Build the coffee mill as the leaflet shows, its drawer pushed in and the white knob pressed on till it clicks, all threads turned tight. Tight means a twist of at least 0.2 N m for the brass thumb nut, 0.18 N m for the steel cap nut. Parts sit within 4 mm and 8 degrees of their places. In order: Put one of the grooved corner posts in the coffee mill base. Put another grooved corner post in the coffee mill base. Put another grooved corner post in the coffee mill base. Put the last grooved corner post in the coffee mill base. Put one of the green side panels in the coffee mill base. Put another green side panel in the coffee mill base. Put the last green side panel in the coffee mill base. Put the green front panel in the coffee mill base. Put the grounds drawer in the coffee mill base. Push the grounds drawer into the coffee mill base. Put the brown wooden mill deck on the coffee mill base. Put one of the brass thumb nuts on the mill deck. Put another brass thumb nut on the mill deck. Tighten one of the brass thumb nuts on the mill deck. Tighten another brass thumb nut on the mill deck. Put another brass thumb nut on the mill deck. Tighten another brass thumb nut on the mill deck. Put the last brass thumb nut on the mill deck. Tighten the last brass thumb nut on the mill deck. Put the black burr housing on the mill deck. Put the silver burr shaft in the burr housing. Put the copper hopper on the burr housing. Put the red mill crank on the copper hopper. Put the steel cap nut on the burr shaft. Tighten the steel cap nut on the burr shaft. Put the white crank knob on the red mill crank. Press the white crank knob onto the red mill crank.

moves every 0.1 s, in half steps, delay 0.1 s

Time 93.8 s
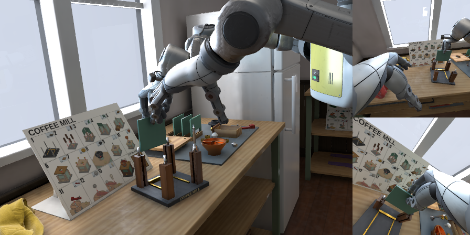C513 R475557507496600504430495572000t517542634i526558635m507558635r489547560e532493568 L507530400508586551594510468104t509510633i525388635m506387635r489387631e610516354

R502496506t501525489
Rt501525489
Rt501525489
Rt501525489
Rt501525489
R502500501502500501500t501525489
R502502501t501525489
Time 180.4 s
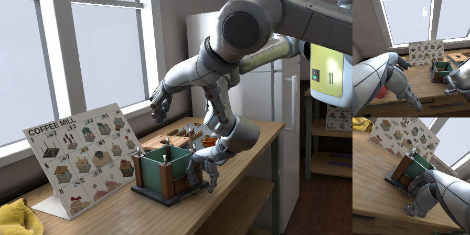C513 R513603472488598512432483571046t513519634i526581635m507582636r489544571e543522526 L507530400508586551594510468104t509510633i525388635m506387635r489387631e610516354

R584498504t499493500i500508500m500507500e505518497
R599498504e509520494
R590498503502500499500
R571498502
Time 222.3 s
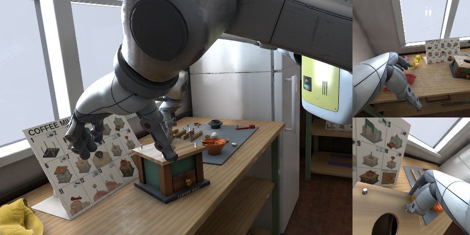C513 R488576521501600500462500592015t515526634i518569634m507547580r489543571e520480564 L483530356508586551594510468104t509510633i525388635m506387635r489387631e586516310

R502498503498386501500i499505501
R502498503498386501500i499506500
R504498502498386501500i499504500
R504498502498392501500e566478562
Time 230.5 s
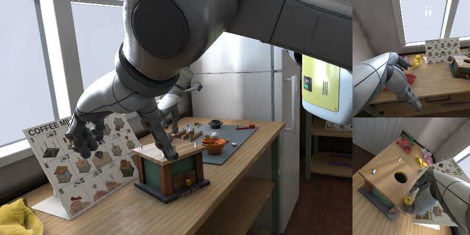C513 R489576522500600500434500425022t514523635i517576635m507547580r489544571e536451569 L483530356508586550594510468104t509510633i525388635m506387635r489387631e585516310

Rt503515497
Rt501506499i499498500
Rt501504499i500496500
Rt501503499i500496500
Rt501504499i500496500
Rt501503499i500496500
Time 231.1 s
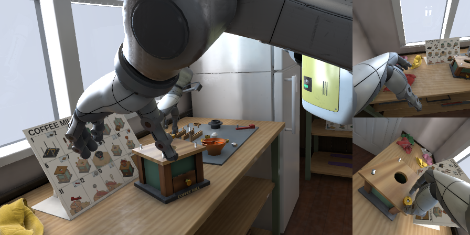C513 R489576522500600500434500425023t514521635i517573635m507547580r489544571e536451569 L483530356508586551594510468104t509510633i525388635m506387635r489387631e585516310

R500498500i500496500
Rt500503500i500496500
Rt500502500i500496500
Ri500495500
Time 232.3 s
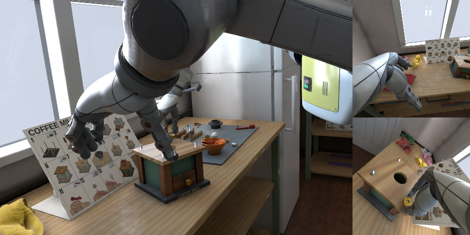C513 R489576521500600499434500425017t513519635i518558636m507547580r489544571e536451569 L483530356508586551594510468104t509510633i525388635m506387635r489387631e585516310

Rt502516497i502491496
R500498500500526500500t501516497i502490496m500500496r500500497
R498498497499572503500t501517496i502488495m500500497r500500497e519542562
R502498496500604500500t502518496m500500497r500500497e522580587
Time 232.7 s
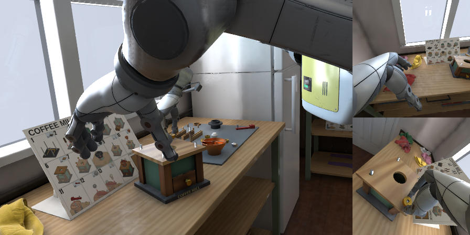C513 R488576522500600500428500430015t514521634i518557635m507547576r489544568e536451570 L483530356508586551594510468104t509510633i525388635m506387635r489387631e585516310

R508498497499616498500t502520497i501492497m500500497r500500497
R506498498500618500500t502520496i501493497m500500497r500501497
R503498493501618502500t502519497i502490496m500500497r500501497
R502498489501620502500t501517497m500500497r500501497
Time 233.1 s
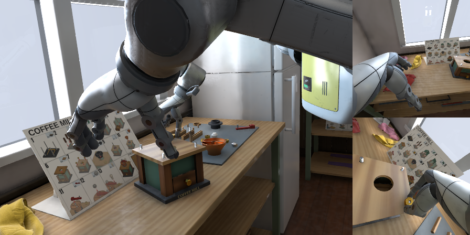C513 R488576523501600500400501503015t514521634i518557635m507547572r489544564e537466581 L483529357508586550594510468104t509510633i525388635m506387635r489387631e585516310

R502496492501620502500t501516497i502487495m500500497
R504498499503618501500t500512497i502486495m500501498r500501498e440532425
R505500504502618499500t500507498i501494498m500501498
R504500502500618500500t500506499i501495499m500501499r499501499e459530438
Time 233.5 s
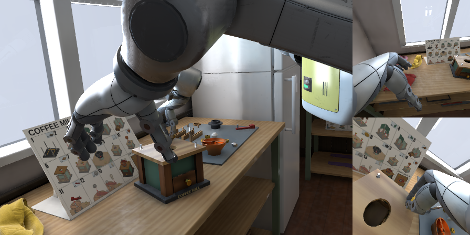C513 R488576521500600499439500579000t516535632i519547632m507548569r489545561e523473567 L483530355508586551594510468104t509510633i525388635m506387635r489387631e585516310

R506500501500618500500t499496502i498510504m500499512r500498511
R504498502502594499500t500499502i498509504
R505498504502546499500t500503501i498508503
R506500506t501506501
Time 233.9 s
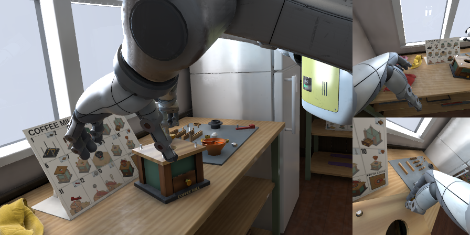C513 R488576521500600500516500599000t516532634i519548633m507547578r489544569e517479558 L483530356508586551594510468104t509510633i525388635m506387635r489387631e586516310

Rt501506500
Rt501507500
R504498502500500500500t502508500
Rt502509499
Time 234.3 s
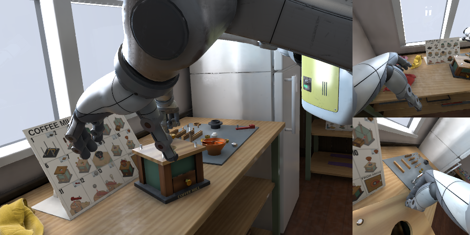C513 R488576521499600500521500598000t516536635i519548633m507547580r489544571e517480558 L483530356508586551594510468104t509510633i525388635m506387635r489387631e586516310

hold
Rt501511497i500499500m500500499r500500499
Rt502516495i501494498m500500496r500500497
Rt503515495i501495498m500500497
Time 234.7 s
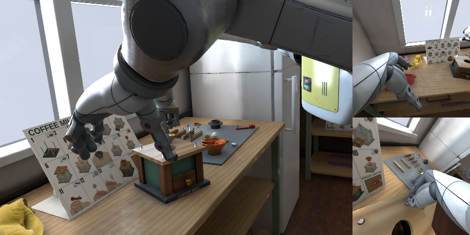C513 R488576520499600500522500597000t516538636i519550634m507547580r489544571e517480558 L483530356508586551594510468104t509510633i525388635m506387635r489387631e586516310

R506500508t502506497i500505501m500500499r500500499
R507500510499494498500t499493498i498520502m500500502r500500502
R506500508499484498500t498487499i497529503m500500503
R506502508500464500500i496533502r500500502
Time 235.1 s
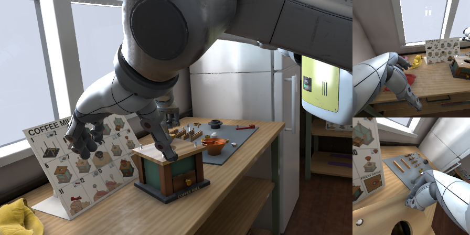C513 R488576521500600500521500598000t516535635i520547633m507547578r489544569e517480558 L483530356508586551594510468104t509510633i525388635m506387635r489387631e586516310

R508502509500430500500i496536503
R511502509499402498500t500498500i496533503
R506498506500390500500i497516500
R503498501500386500500i500496501e533462538
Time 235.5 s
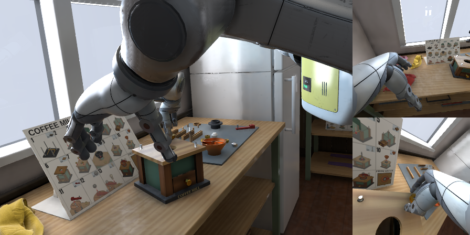C513 R488576522500600500476500597024t514525634i516584634m507547580r489544571e520476562 L483530356508586551594510468104t509510633i525388635m506387635r489387631e586516310

R502500499500386500500t500501500i501489501
R500498500498388501500i501489501
R501498502498388501500
R503498505498390501500i500497500e563478566
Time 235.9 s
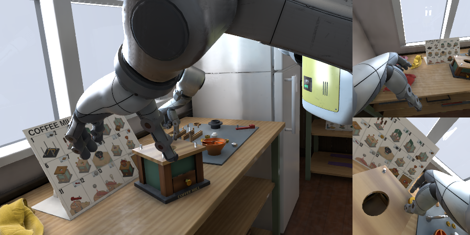C513 R488576521501600500412501548021t514525634i516579635m507547580r489544571e529469573 L483530356508586551594510468104t509510633i525388635m506387635r489387631e585516310

R503496505498402501500
R501496504498414501500
R499498506498426501500t501505499e529492526
R498500504498438501500t501506499
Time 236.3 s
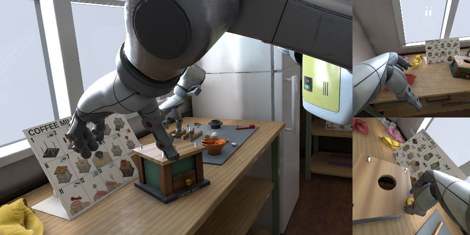C513 R489576521501600501403501478024t514522635i516576635m507547580r489544571e539464583 L483530356508586551594510468104t509510633i525388635m506387635r489387631e585516310

R498500504497444502500t502508499
R497496502497452502500t502509499
R496494501498474501500t502510499
R497496499t502510499
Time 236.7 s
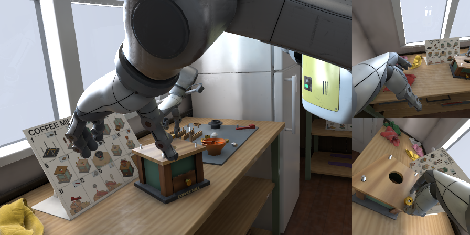C513 R489576522500600500419500441024t514521635i516576635m507547580r489544571e539457579 L483530356508586550594510468104t509510633i525388635m506387635r489387631e585516310

Rt502512498
Rt503513498
Rt501506499i500498500
Rt501503499i500495500
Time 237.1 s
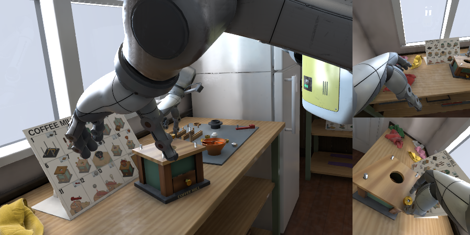C513 R489576522501600500421500438023t514522635i516576635m507547580r489544571e538455576 L483530356508586551594510468104t509510633i525388635m506387635r489387631e585516310

hold
Rt501503500i500495500
Rt500502500i500495500
Ri500495500
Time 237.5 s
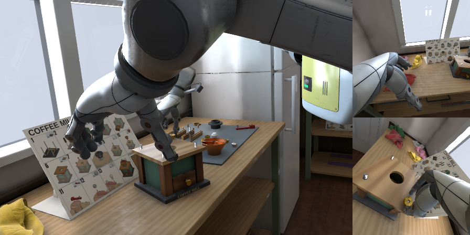C513 R488576522501600500421500438023t513520634i516571636m507547580r489544571e538455576 L483530356508586551594510468104t509510633i525388635m506387635r489387631e585516310

Ri500495500
Ri500495500
Ri501495500
Ri501495500
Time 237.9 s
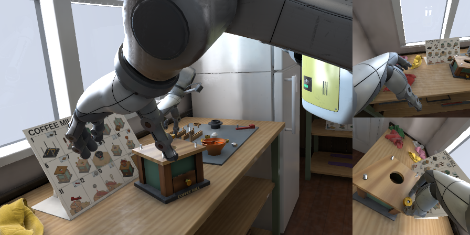C513 R488576522501600500421500438021t513519635i517565636m507547580r489544571e538455576 L483530356508586551594510468104t509510633i525388635m506387635r489387631e585516310

Ri501495500
Ri501494500
Rt501505500i500495500
Rt501510499i500496498m500500499r500500499
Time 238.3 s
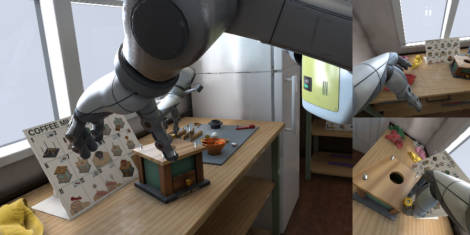C513 R488576522500600500422500438018t513519635i518559636m507547580r489544571e538455576 L483530356508586551594510468104t509510633i525388635m506387635r489387631e585516310

Rt501515498i501492496m500500497r500500497
Rt502518497i502490495m500500496
R503500501500504500500t501513498i501496498r500500497
R503500501500518500500t501512498i501497498m500500497r500500497
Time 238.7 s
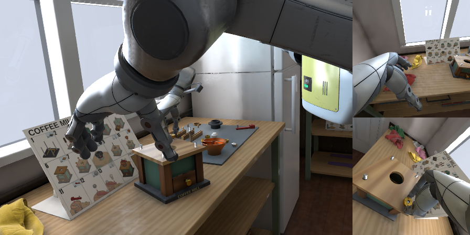C513 R488576522500600500422500438016t513520635i518556636m507547577r489544569e538455576 L483530356508586551594510468104t509510633i525388635m506387635r489387631e585516310

R503498498500534500500t501513498i501495498m500500497r500500497
R504498499500546500500t501514497i501493497m500500497r500500497
R502498499500554500500t501516497i501492496m500500497r500501497
R501496497499562503500t501516497i501489496m500500497r500501497
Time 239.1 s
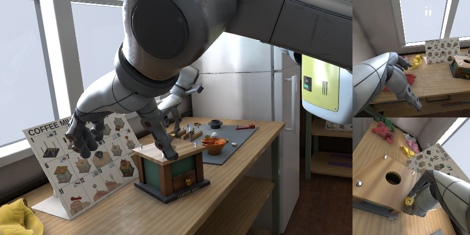C513 R489576522501600500410501457015t514521634i518557635m507547573r489544565e543465587 L483530357508586550594510468104t509510633i525388635m506387635r489387631e585516310

R501496494501574502500t501517497i502488495m500500497r500501497e469530487
R503496493501594502500t501518496m500500497
R502498492501608502500t501518497m500501497r500501498e428524435
R502498492501614502500t501517497
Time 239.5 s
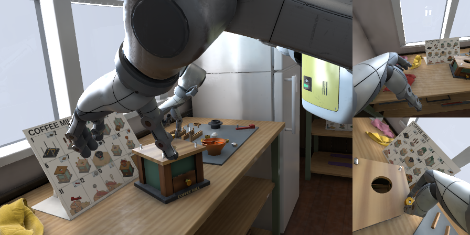C513 R488576523501600499401501511015t514521634i518557635m507547570r489545561e538473585 L483530357508586550594510468104t509510633i525388635m506387635r489387631e585516310

R502498496503614501500t500515497i502486495r500501499
R503498501504614499500t500512497e438528421
R507498503503614498500t500508498
R507498503502614499500t500507498i501494498
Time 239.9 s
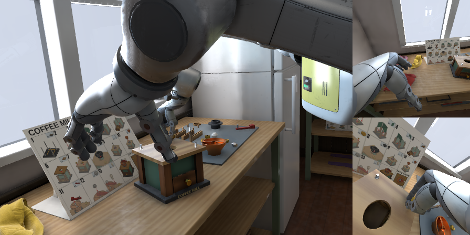C513 R488576521500600499441501581000t516535632i519548632m507548568r489546560e524478570 L483530356508586551594510468104t509510633i525388635m506387635r489387631e585516310

R505500504502612499500t499495502i498509504m500500503r500499503
R504500502502602499500t500499502i499508504m500499513r500497511
R507500503500560500500t500503502m500499512
R508500504500518500500t501506500i499507502
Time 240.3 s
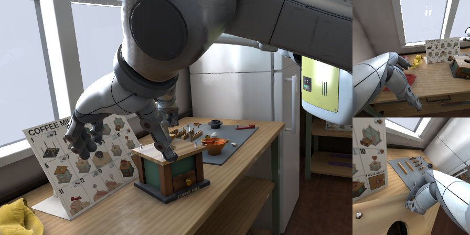C513 R488576521500600500519500598000t516532634i519548633m507547573r489544564e517487562 L483530356508586551594510468104t509510633i525388635m506387635r489387631e586516310

Rt501507500
Rt501507500
R504498502500500500500t501507500
Rt501509499
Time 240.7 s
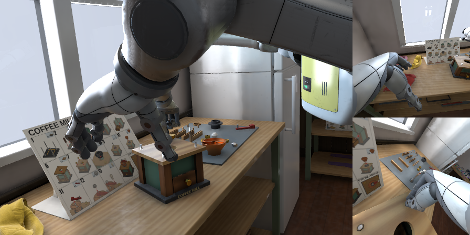C513 R488576521500600500528500596000t516536635i520548633m507547580r489543571e517488562 L483530356508586551594510468104t509510633i525388635m506387635r489387631e586516310

Rt501506499i499505502
Rt501507498i499503501
Rt501507498m500500499
Rt502508497i500502500m500500498r500500499
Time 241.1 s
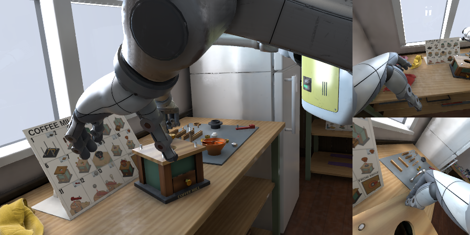C513 R487576521500600500529500596000t516538636i519549634m507547580r489543571e517488562 L483530356508586551594510468104t509510633i525388635m506387635r489387631e586516310

Rm500500496r500500497
hold
R506502506t501503498i499507502m500500499r500500499
R506504506500496500500t499494499i498518503m500500502r500500502
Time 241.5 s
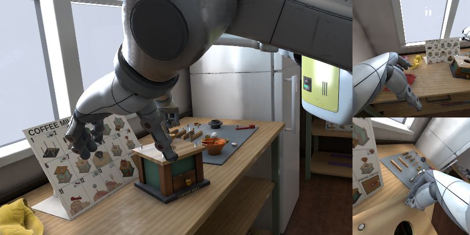C513 R488576521500600500529500596000t516538635i520550633m507547577r489543568e517488562 L483530356508586551594510468104t509510633i525388635m506387635r489387631e586516310

R509504506500486500500t498487500i497526503m500500504r500500503
R509502506500474500500t498488500i497528503
R508502509500442500500i496532504
R509502511499410498500i495533505
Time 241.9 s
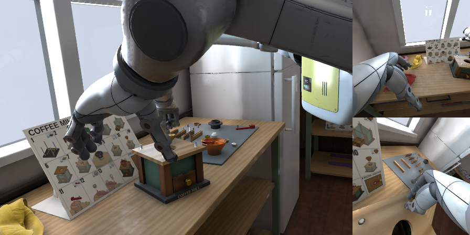C513 R487576520499600500520500598007t515527634i520554631m507547580r489543571e517487562 L483530356508586551594510468104t509510633i525388635m506387635r489387631e586516310

R511502509499392498500i495529503
R505498504500388500500t500501500i498506500
R501498502501388502500i501492500e538462547
R498500501500388500500i502488500
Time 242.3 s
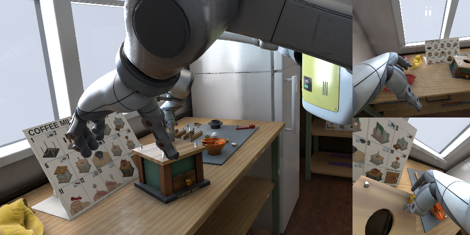C513 R489576522500600500450501587027t514525634i514588635m507547580r489543571e523480569 L483530357508586550594510468104t509510633i525388635m506387635r489387631e586516310

R500498500500388500500i501491500
R502498503498390501500
R505496504497394502500i500498500e568478565
R503496505498404501500
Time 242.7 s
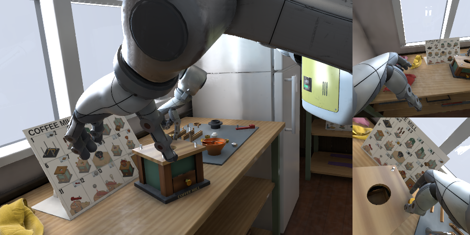C513 R488576521501600501403501523021t514525634i516577635m507547580r489543571e534474583 L483530356508586551594510468104t509510633i525388635m506387635r489387631e585516310

R501498504498418501500t500503500i500499500
R498498504498432501500e521470506
R496498505498442501500t501506499
R498500504498450501500t501508499
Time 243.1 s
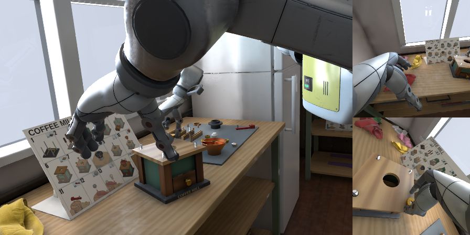C513 R489576521501600501407501463024t514521635i516576636m507547580r489543571e543469589 L483530356508586551594510468104t509510633i525388635m506387635r489387631e585516310

R498500501497460502500t502509499
R494496502498472504500t502510499e463432416
R494496502499478503500t502511498
R497496499500476500500t502513498
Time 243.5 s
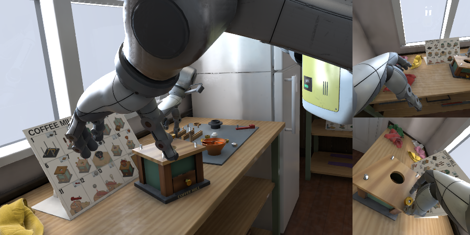C513 R489577522500600500422500438025t514520635i516576636m507547580r489543571e539458579 L483530356508586550594510468104t509510633i525388635m506387635r489387631e585516310

R497496499500474500500t502514498
R499496498500470500500t503514498
R499496498500468500500t503515497
R499498498500476500500t503515497
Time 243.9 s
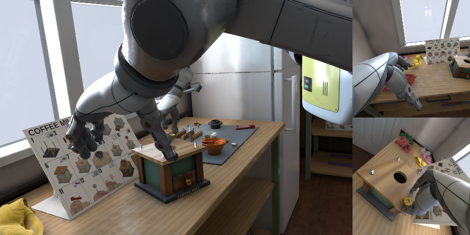C513 R489576522500600499435500424023t514522635i516576636m507547580r489543571e535451569 L483530356508586551594510468104t509510633i525388635m506387635r489387631e585516310

R502498496t503515497
hold
Rt503515497
R504496495
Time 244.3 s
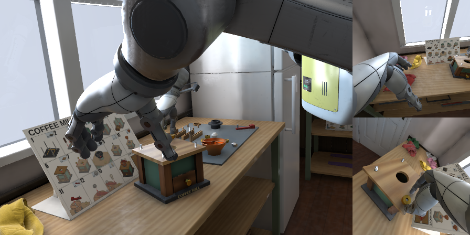C513 R488576522500600499443500418021t514524634i516576636m507547580r489543571e535451567 L483530356508586550594510468104t509510633i525388635m506387635r489387631e585516310

hold
Rt502509499i500498500
Rt500503500i500495500
Rt500501500i500495500
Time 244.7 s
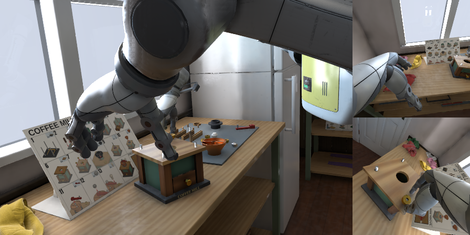C513 R488576522500600500443500418020t514524634i516575636m507547580r489543571e535451567 L483530356508586550594510468104t509510633i525388635m506387635r489387631e585516310

Ri500494500
Ri500494500
Ri501494500
Rt501504500i501494500
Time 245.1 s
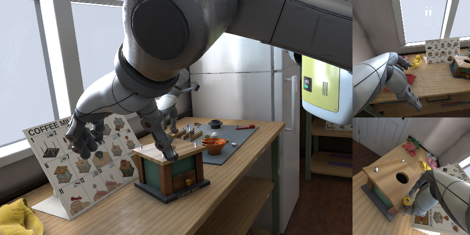C513 R488576521500600500443500418021t514521635i516568636m507547580r489543571e535451567 L483530356508586551594510468104t509510633i525388635m506387635r489387631e585516310

Ri501494500
Ri501494500
Rt501504499i501494500
Ri501494499
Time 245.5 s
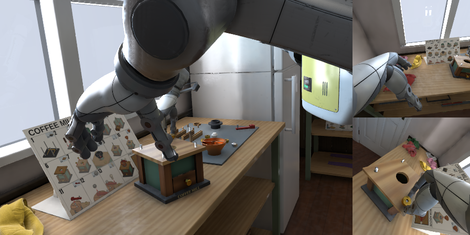C513 R488576521500600499443500418017t514520635i518561636m507547580r489543571e535451567 L483530356508586551594510468104t509510633i525388635m506387635r489387631e585516310

Rt501510498i500496498m500500499
Rt502515498i501493497m500500497r500501497
Rt502520496i502489495m500500496r500500497
R504498499500504500500t502520496r500500497
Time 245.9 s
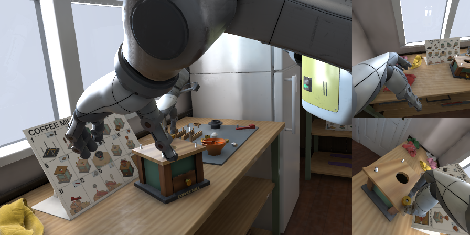C513 R488576522500600499443500418014t514522634i518556635m507547579r489544570e535451567 L483530356508586551594510468104t509510633i525388635m506387635r489387631e585516310

R503498498500542500500t502519496m500500497r500500497
R503498493498588501500t501518496m500500497r500500497e522538562
R506498494500612500500t502519496m500500497r500500497e524574590
R510496493501618497500t503522496m500500497r500501497e500580558
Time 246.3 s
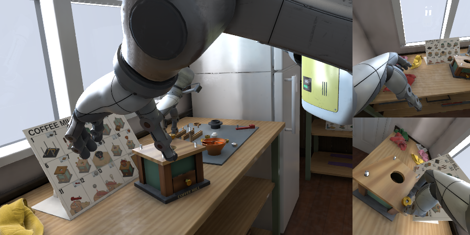C513 R487577522500600500420499440015t513519635i519553634m507547575r489544566e537454573 L483530356508586551594510468104t509510633i525388635m506387635r489387631e585516310

R508496490500618500500t502522496m500500497r500501497e466560499
R506496484499618503500t502521496m500500497r500501497e439540452
R504496481499618503500t502521496m500500497e428530425
R500496486501618502500t502519496m500501497r500501498e430530417
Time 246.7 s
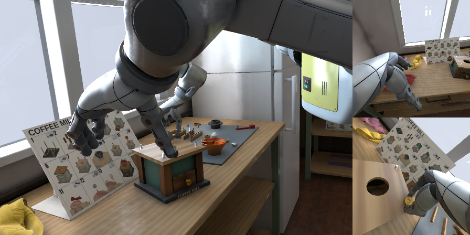C513 R489576523501600499402501522014t514522635i519558635m507548571r489545562e533466577 L483529357508586550594510468104t509510633i525388635m506387635r489387631e585516310

R501498494503618501500t501515497i502486495e439534423
R504498502502618499500t500508498i500495498r500501499
R504500507502618499500t500507498i500495498
R503500505502616499500t499495502i498509504m500499509r500498508e468532452
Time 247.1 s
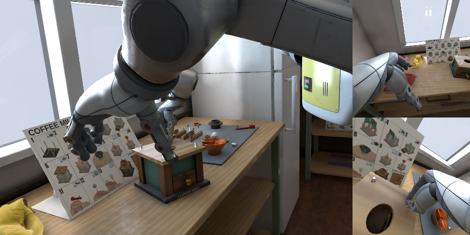C513 R488576521500600499454500589000t516536632i520548632m507548568r489546560e521472562 L483530355508586551594510468104t509510633i525388635m506387635r489387631e586516310

R506500501502576499500t500499502i499507504m500499512r500497511
R506500501500528500500t500503501
Rt501506500i499506502
Rt501506500
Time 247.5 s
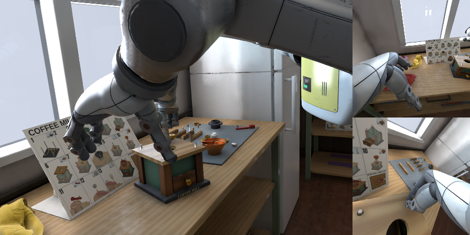C513 R488576521500600500509500600000t516535634i519549634m507547579r489543570e517477557 L483530356508586551594510468104t509510633i525388635m506387635r489387631e586516310

Rt501506500
Rt501507500
R504498502500500500500t502508499
Rt501507499i499505502
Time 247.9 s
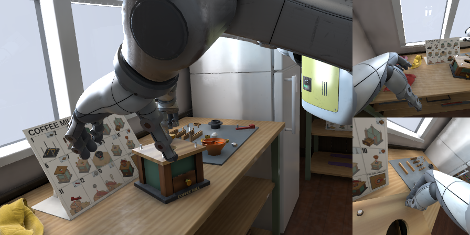C513 R488576521500600500509500600000t516537635i519549634m507547580r489543571e517477557 L483530356508586551594510468104t509510633i525388635m506387635r489387631e586516310

Rt501506498i499503501
Rt501507498i499501500
Rt503514495i501494497m500500497r500500497
Rt503513496i501496498
